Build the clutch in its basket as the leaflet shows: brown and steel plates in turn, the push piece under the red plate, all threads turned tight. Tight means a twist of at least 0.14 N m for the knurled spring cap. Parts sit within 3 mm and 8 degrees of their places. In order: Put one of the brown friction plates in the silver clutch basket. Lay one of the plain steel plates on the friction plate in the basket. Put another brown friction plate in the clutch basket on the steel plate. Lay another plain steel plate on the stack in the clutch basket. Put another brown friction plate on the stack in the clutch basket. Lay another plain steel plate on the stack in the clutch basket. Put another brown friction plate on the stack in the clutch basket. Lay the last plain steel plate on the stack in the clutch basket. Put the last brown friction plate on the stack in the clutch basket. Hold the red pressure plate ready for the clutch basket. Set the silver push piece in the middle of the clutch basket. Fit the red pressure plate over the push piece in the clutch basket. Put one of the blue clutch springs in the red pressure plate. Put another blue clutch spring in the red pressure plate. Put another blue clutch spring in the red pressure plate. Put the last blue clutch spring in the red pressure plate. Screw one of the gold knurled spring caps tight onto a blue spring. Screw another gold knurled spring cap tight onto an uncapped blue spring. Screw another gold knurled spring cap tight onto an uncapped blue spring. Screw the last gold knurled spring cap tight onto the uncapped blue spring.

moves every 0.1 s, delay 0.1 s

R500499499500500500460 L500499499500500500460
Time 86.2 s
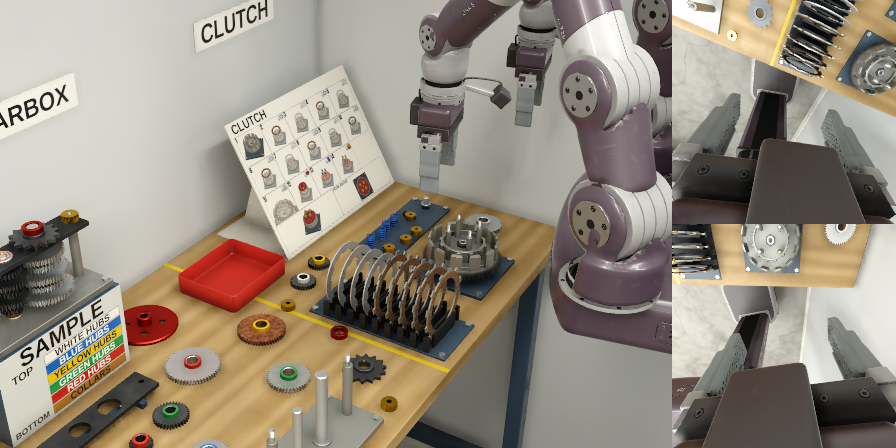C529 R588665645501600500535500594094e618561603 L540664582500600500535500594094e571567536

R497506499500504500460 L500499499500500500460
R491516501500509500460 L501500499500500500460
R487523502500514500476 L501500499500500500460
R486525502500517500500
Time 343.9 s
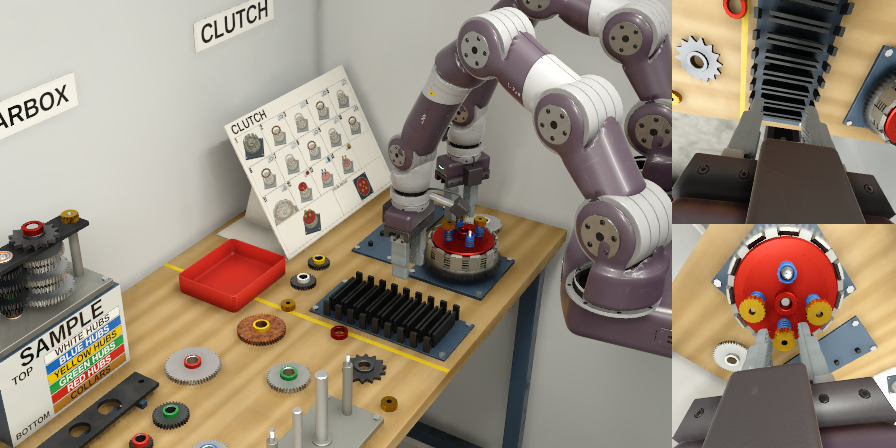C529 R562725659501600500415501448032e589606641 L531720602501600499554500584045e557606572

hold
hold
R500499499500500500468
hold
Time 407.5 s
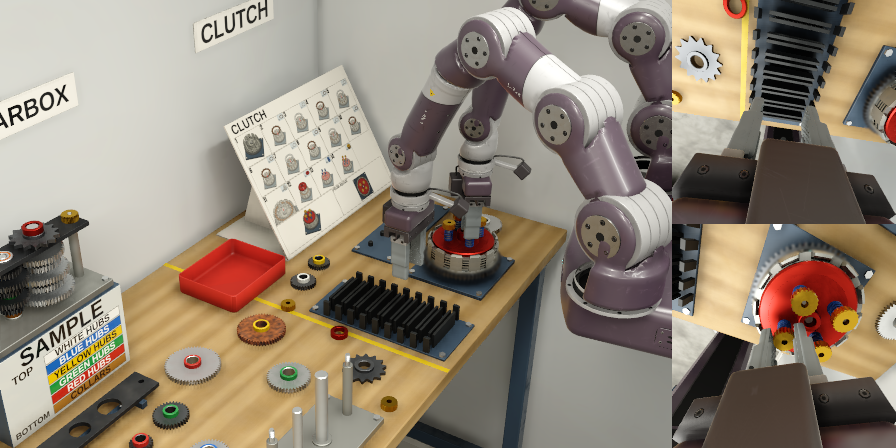C529 R566725644500600500507500600024e588603632 L531720602501600499554500584045e557606572

R501500499499553500500
R501500499499553500500
R501500499499552500500
R501500499499553500500
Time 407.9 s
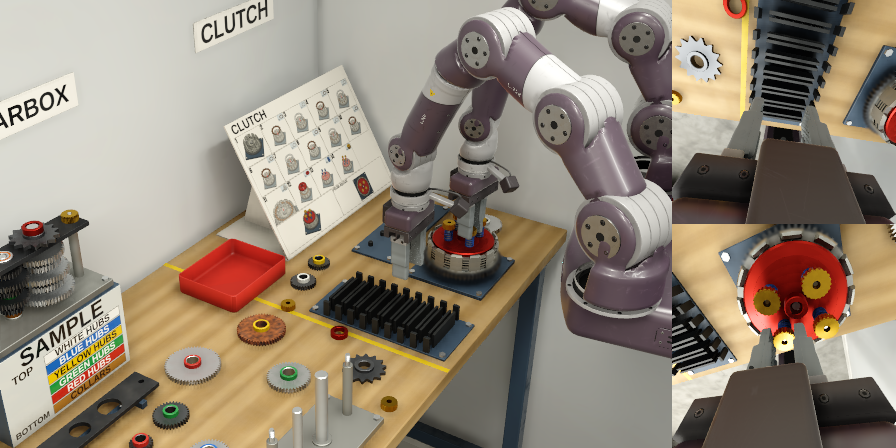C529 R566726644500600500574500567024e588603632 L531720602501600499554500584045e557606572

R501500499500553500500
R501500499500552500500
R501500499499553500500
R501500499499553500500
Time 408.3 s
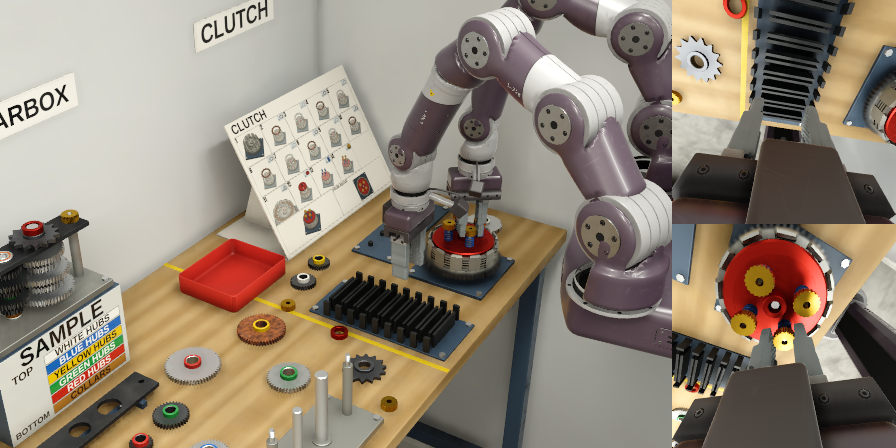C529 R566726644500600500600500498024e588603633 L531720602501600499554500584045e557606572

R501500499500547500500
R500500499500537500500
R500500499500529500500
R500500499500525500500
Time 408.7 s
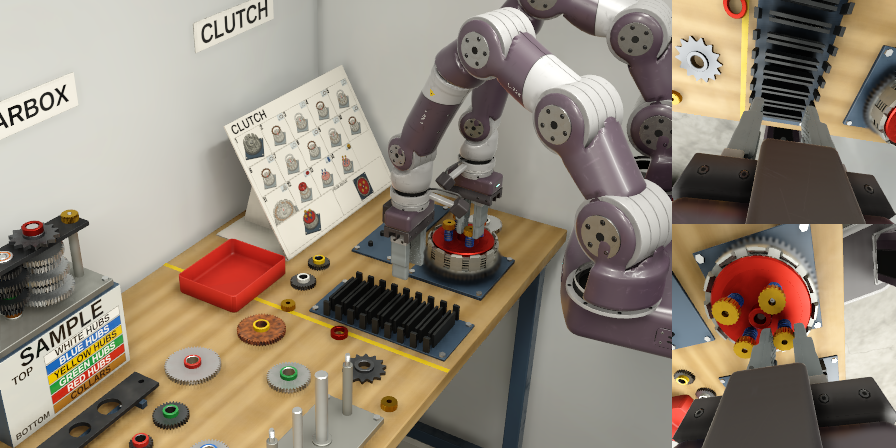C529 R566726644500600499577499437024e587603633 L531720602501600499554500584045e557606572

R500500499500521500500
R500500499500518500500
R501500499500512500500
R501500499500506500500
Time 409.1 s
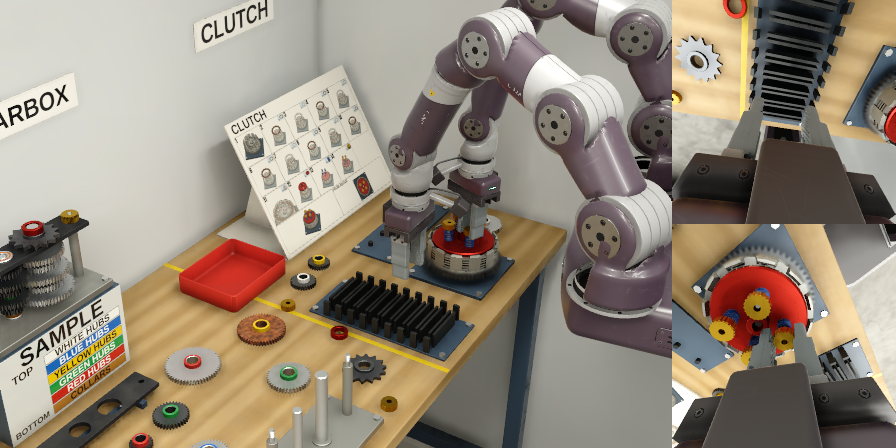C529 R566726643500600499555499416024e587603633 L531720602501600499554500584045e557606572

hold
hold
R501499499500501500510
R501499499500501500508
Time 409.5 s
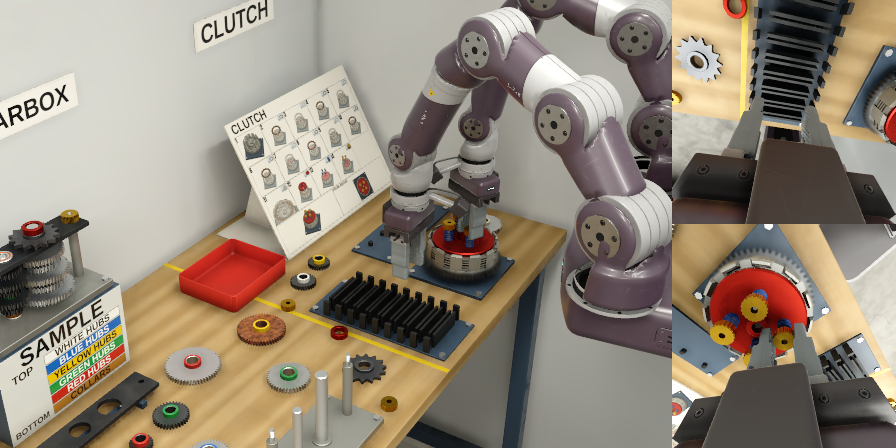C529 R566726643500600499551499414024e587603633 L531720602501600499554500584045e557606572

hold
hold
R500496500
R501485501
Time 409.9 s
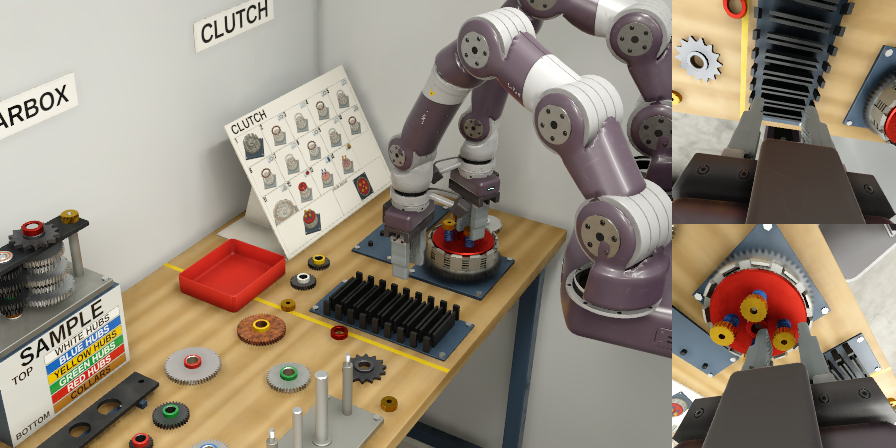C529 R566726643500600499550499413032e587603633 L531720602501600499554500584045e557606572

R502472505500500500518
R505463512
R508459520
R511460529
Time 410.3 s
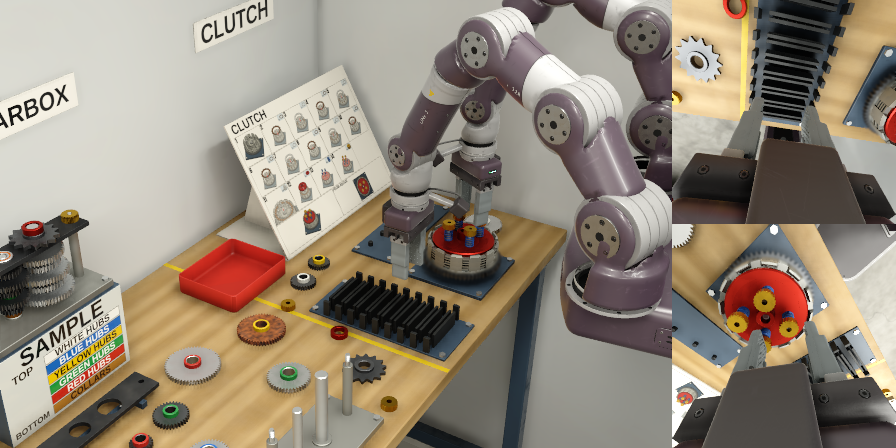C529 R566716646500600499550499413050e594596632 L531720602501600499554500584045e557606572

R513463536
R515468539
R516473540
R517479537
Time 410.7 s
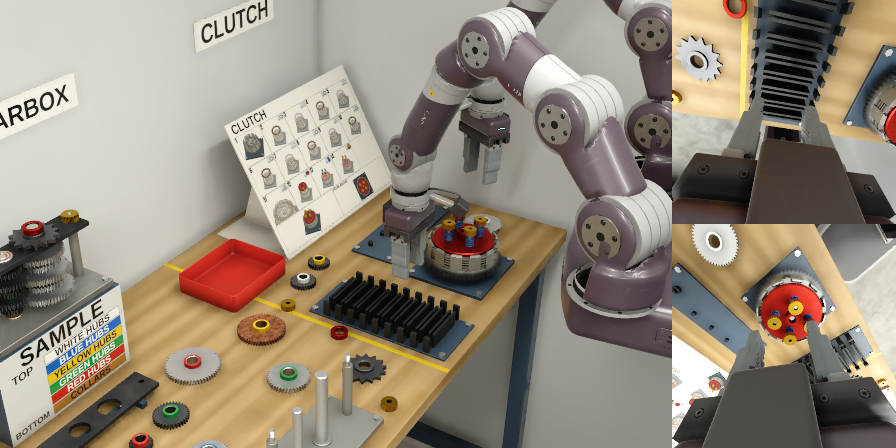C529 R572701660500600499550499413050e605588634 L531720602501600499554500584045e557606572

R516485530501500500500
R510492516
R504497505
hold
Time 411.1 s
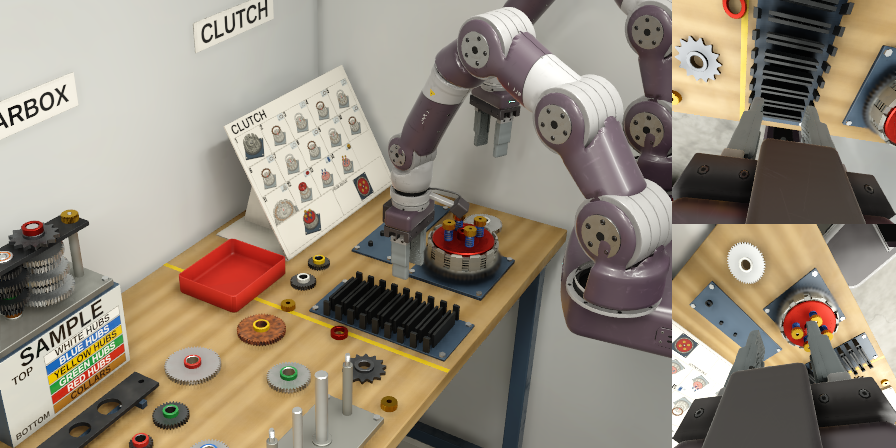C529 R578694672500600499550499413050e610586638 L531720602501600499554500584045e557606572

hold
hold
hold
hold
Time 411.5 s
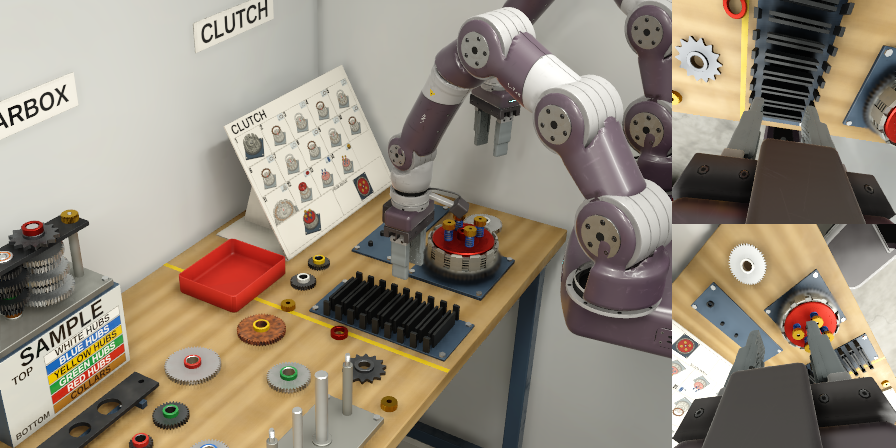C529 R577695672500600499550500413050e610586638 L531720602501600499554500584045e557606572

hold
hold
hold
hold
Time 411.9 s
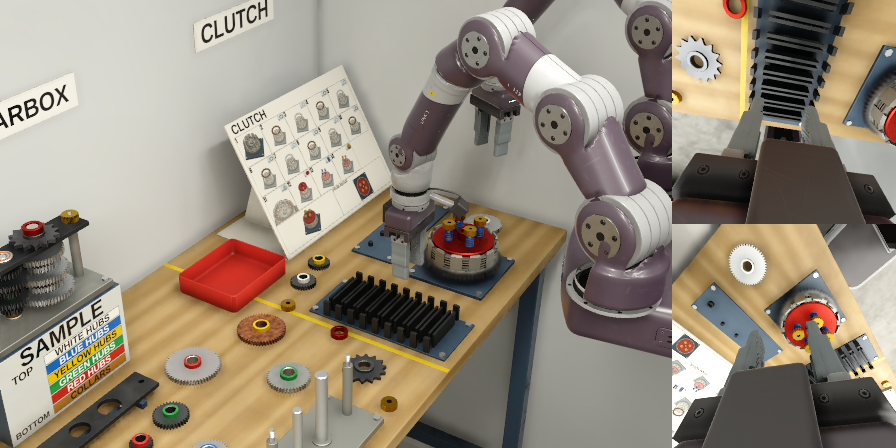C529 R578695672500600500550500413050e610586638 L531720602501600499554500584045e557606572

hold
hold
hold
hold
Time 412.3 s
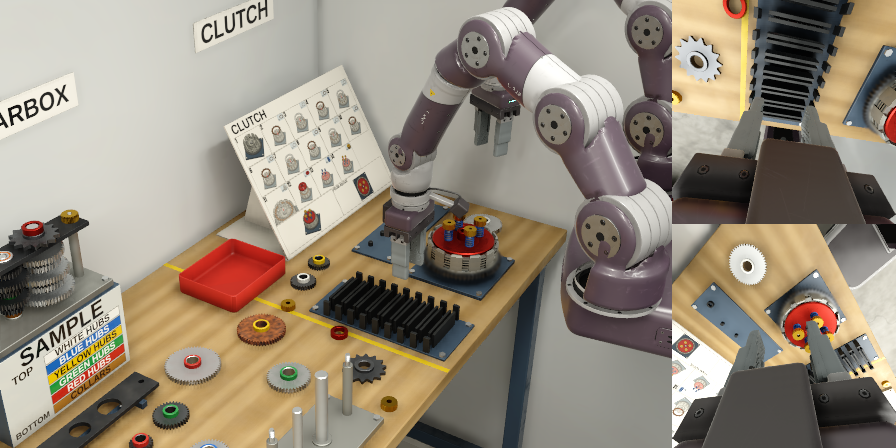C529 R578695672500600500550500413050e610586638 L531720602501600499554500584045e557606572

done
